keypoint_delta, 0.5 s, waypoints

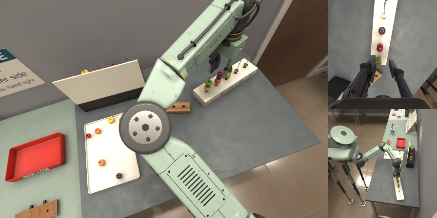R 156 465 402, 0 100 1, 65 0 -76, 34. Base. Camera 1486, -8 88 48, 100 10 0

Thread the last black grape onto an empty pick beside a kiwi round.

R352515367488499485513499516 B500500500
